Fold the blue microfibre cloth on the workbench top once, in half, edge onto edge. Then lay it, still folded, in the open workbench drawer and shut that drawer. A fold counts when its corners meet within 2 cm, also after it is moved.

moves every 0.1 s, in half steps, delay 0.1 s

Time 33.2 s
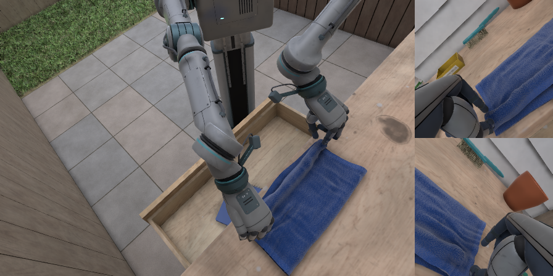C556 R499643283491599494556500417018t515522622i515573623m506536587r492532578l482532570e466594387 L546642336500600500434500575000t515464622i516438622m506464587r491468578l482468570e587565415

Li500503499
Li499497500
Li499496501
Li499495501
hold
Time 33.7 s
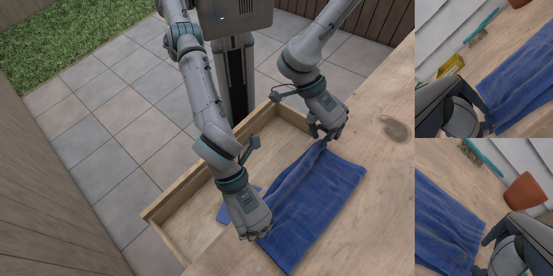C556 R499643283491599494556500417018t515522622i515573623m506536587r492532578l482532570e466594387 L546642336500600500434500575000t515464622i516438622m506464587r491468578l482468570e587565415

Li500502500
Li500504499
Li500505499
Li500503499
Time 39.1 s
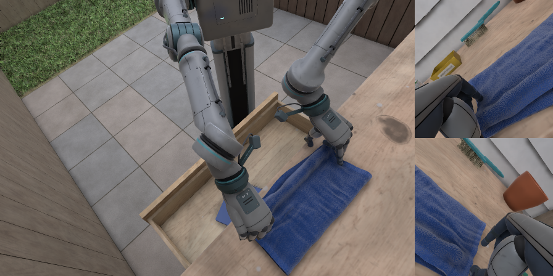C556 R499642283491599494556500417018t515522622i515573623m506536587r492532578l482532570e466594387 L550653330503600497433504574048t515499621i515408622m507464587r492469578l482468570e585570411

Lt500496501
Lt500496500i500501500
hold
Lt500498500i500502500
Li500502500
Li500503501
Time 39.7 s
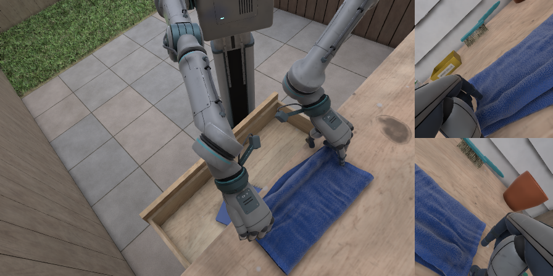C556 R499643283491599494556500417018t515522622i515573623m506536587r492532578l482532570e466594387 L550653330503600497433504574044t515495622i515408621m507464587r492469578l482468570e585570411

hold
Li500503500
L500500500
Li500502500
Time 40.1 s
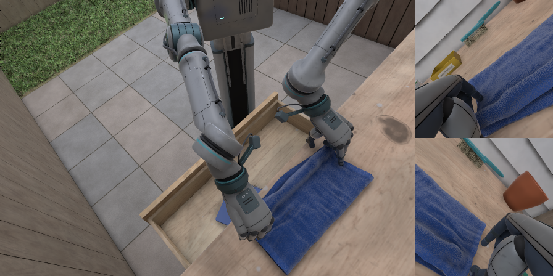C556 R499643283491599494556500417018t515522622i515573623m506536587r492532578l482532570e466594387 L550653330503600497433504574042t515494622i515410622m507464587r492469578l482468570e585570411

hold
Li500503500
Li501505500
Li501506501
Li501506501
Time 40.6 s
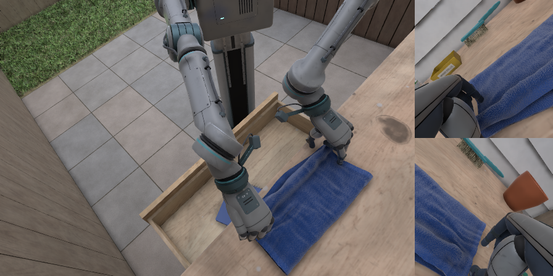C556 R499642283491599494556500417018t515522622i515573623m506536587r492532578l482532570e466594387 L550653330503600497433504574040t515494622i515414622m507464587r492469578l482468570e585570411

Li500506501
Li500506500
hold
hold
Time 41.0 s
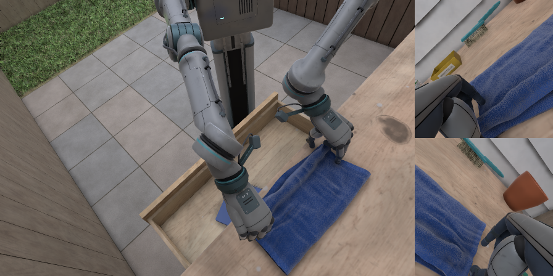C556 R499642283491599494556500417018t515522622i515573623m506536587r492532578l482532570e466594387 L550653330503600497433504574037t515494622i516420623m507464587r492469578l482468570e585570411

Li500502500
hold
hold
Li500502500
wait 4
L500488500
L501476497t500495500i500513500e507496506
Re503494501 L503468497501500502500t500489500i499508500
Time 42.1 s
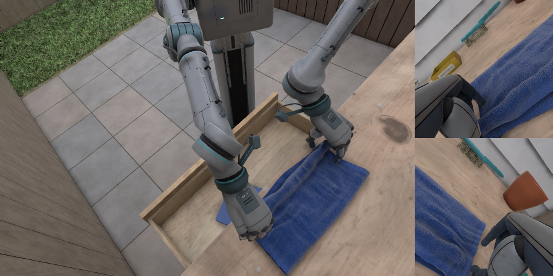C556 R499643283491599494556500417018t515522622i515573623m506536587r492532578l482532570e466594387 L550652330503600497433504574036t515494622i516422623m507464587r492469578l482468570e585570411

L506470498t500489500i499504500
L505476496501502502500t500489500
L503488497t500495500i500497500
L503494497502502499500t500504500i501500500m500500499r500500499l501500499
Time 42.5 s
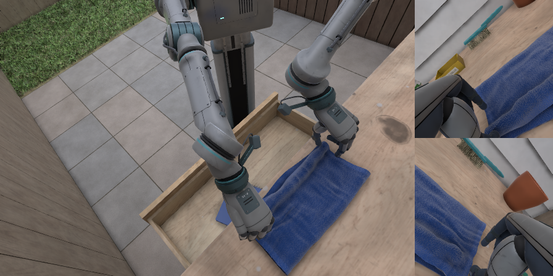C556 R499642283491599494556500417018t515522622i515573623m506536587r492532578l482532570e466593387 L551646329502600497433503574021t515482622i515429623m507464587r492469578l482468570e587568413

L506494498502502499500t500501500i500499500m499500500l501500500
L506492498501502502500t500499500i500499500m500500499
Re503494501 L506492498501502502500m500501499r500501499l500500499
L504494499t500496500i500500501m500500501r499500500l500500501
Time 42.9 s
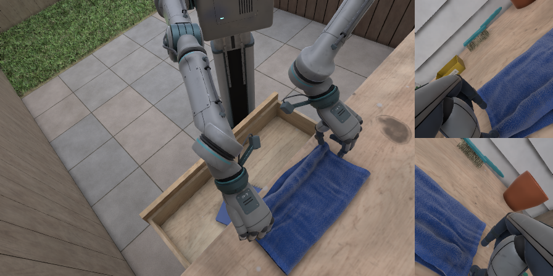C556 R499643283491599494556500417018t515522622i515573623m506536587r492532578l482532570e466594387 L552644329501600498434502575021t515482622i515428623m506464587r492468578l482468570e588568413

L504494499503502501500t500499500i500499500m500501500r500500499l500500501
L506494498t500498500i500501500m500500499r500500499l501500500
L505494496501502502500t500498500m500499500r501500500l500499501
L503494497r500500501
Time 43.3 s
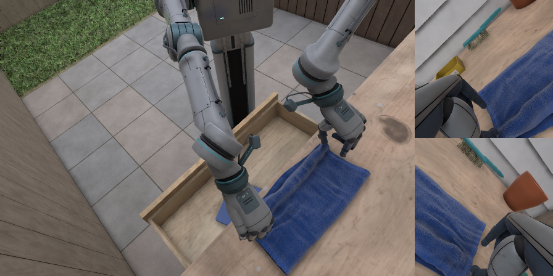C556 R499642283491599494556500417018t515522622i515573623m506536587r492532578l482532570e466593387 L553642328500600500435501576019t515479622i515427623m506464586r491469578l482468570e588568414

L502496499t500498500m500500501r499500500
Lr499500500
hold
Ll501500500
hold
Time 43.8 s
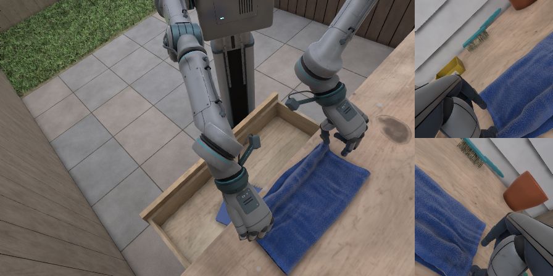C556 R499643283491599494556500417018t515522622i515573623m506536587r492532578l482532570e466594387 L553642328500600500436500577016t515477622i515429623m506464587r491468579l481467571e589567414

hold
L491504510
Re503494501 L484510519
L481518522
L484522519
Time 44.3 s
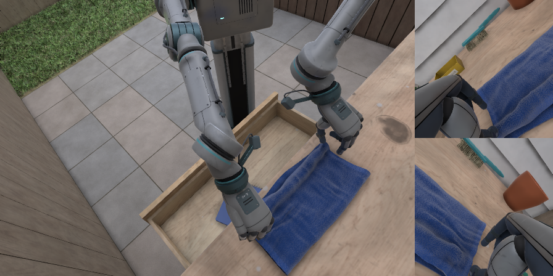C556 R499643283491599494556500417018t515522622i515573623m506536587r492532578l482532570e466593387 L551643331500600499436500577016t515477622i515429623m506464587r491468579l482468570e589567414

L494522507
L506516493
L514510486
Re503494501 L517506483
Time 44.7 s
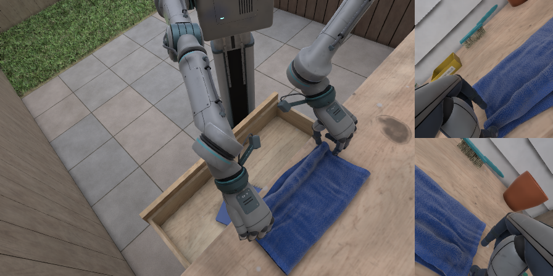C556 R499643283491599494556500417018t515522622i515573623m506536587r492532578l482532570e466594387 L551647331500600500436500577016t515477622i515429623m506464587r491468579l482468570e589568414

L516508485
L513510489
L507510491
L504508494
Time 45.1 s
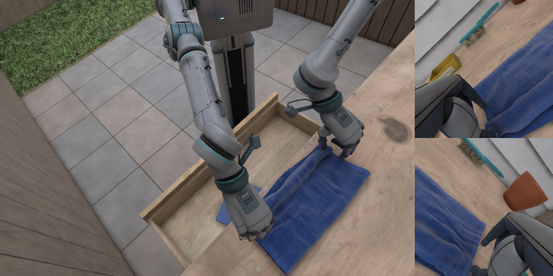C556 R499642283491599494556500417018t515522622i515573623m506536587r492532578l482532570e466593387 L554649328500600500436500576016t515477622i515429623m506464587r491468579l482468570e589570413

L503504497
hold
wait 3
L498502501t500495500i500504500
L498504501
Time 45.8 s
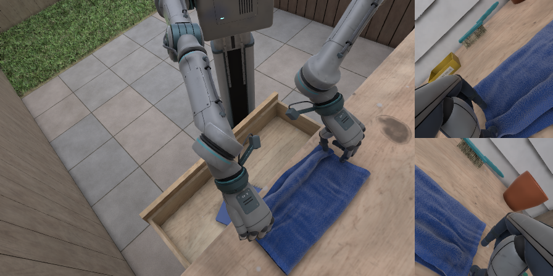C556 R499643283491599494556500417018t515522622i515573623m506536587r492532578l482532570e466594387 L554650328500600500436500576016t515477622i515429623m506464587r491468579l482468570e589571413

L498504501t500495500i500504500
L498504501t500496500i500505499
L497502503t500496500i500505499
L497502503t500496500
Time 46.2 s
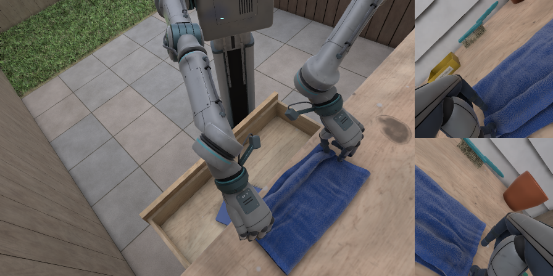C556 R499643283491599494556500417018t515522622i515573623m506536587r492532578l482532570e466594387 L554650328500600500436500576007t515471622i515434623m506464587r491468579l482468570e589571412

Lt500496500i500499500
L498500501t500496500
L498500501t500496500
L499500503t500496500i500495501
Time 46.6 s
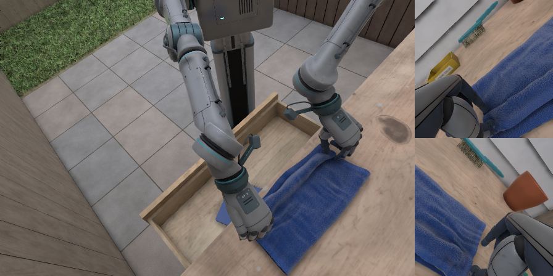C556 R499642283491599494556500417018t515522622i515573623m506536587r492532578l482532570e466594387 L553651329500600500436500576001t515466622i516435622m506464587r491468579l482468570e589571412

L497500503t500496500i500494501
Lt500496500
Lt500496500
Lt500496500
Lt500496500
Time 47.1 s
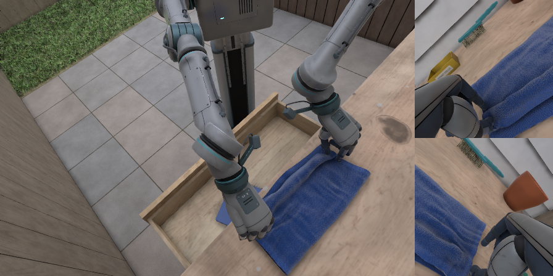C556 R499642283491599494556500417018t515522622i515573623m506536587r492532578l482532570e466594387 L553651329500600500436500576000t515461622i516430623m506464587r491468579l482468570e588571412

Lt500495500
hold
Lt499494499
Lt499493499
L500500500
L498498501t499493498
L497496503t500489495i500512498m500502498r500501498l501500499
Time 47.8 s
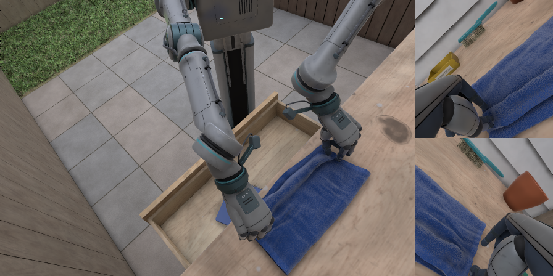C556 R499642283491599494556500417018t515522622i515573623m506536587r492532578l482532570e466594387 L553650329500600500436500576000t516459624i516430623m506462588r491468579l482468570e588571412

L494498507t501481491i502521496m500502496r501501496l501501496
L493498509t502476487i503526493l502501496
L491500510m500502496r500501496l502501496
L490500508t502476488i503520493m500502496r500501496l502500496
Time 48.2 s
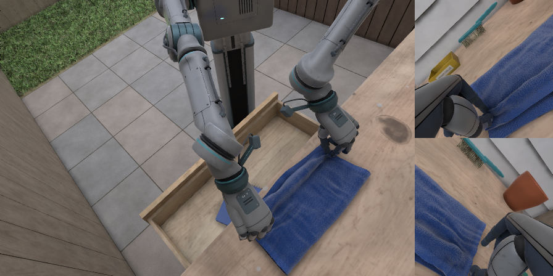C556 R499643283491599494556500417018t515522622i515573623m506536587r492532578l482532570e466594387 L551650331500600499436500576000t516455622i516439622m506462586r492469575l483469567e588570413

L494500507m501502496r500501496l501501496
L497500503m501502496r500501496l501501496
Lm501502496r500501496l501501496
Lm500502496r500501496
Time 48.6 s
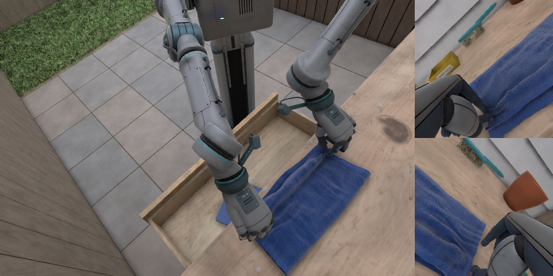C556 R499643283491599494556500417018t515522622i515573623m506536587r492532578l482532570e466594387 L550650332500600499436500576000t516455622i516438622m506462584r492471571l484470562e588570413

Lm500502496r500501496l500500498
Lm500502496r500501496l500500498
L498496501r500500496
L497490503m500501496l500499499
L490488508r500500497l500499499
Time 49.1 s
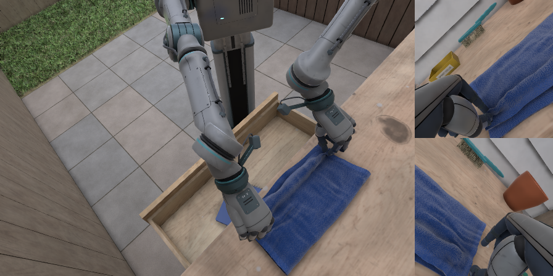C556 R499643283491599494556500417018t515522622i515573623m506536587r492532578l482532570e466594387 L550649332500600500436500576000t516454622i516438622m506462581r492472566l483470558e588569413

L483492513m501501496r500500497
L482498515m501501496
L485504512r500499498
L494508507m500501496
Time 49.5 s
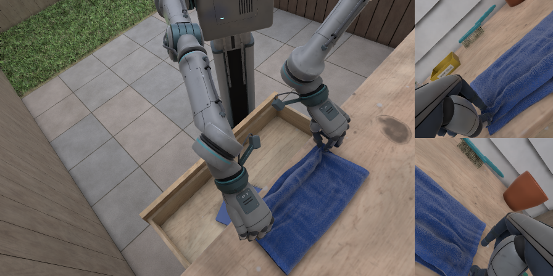C556 R499642283491599494556500417018t515522622i515573623m506536587r492532578l482532570e466594387 L547648335500600499436500576000t516454622i516438622m506462579r492472564l483469556e588568413

L500510500
Re503494501 L502506499
L500502500m500502498
hold
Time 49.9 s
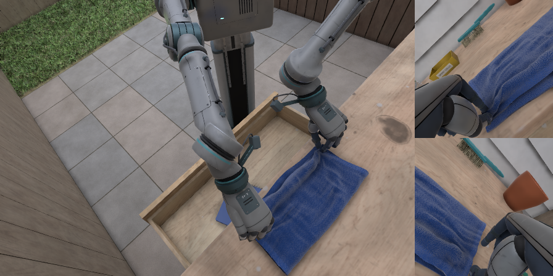C556 R499643283491599494556500417018t515522622i515573623m506536587r492532578l482532570e466593387 L547650335500600500436500576000t516454622i516438622m506463577r492471564l483469556e587568413

Lm500502498
L500498500
L500490500m501501497
L498478501m501501497
L493470505
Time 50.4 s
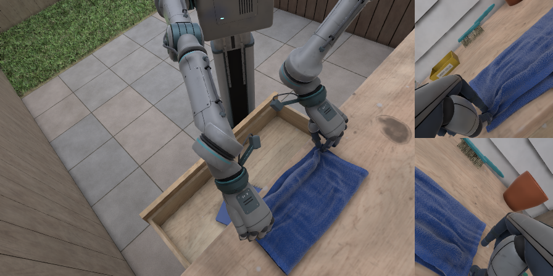C556 R499643283491599494556500417018t515522622i515573623m506536587r492532578l482532570e466594387 L547649335500600500436500576000t516454622i516438622m506464576r492471564l483469556e587568413

L489468511
L483478517m500502498
L479492523
L485506516
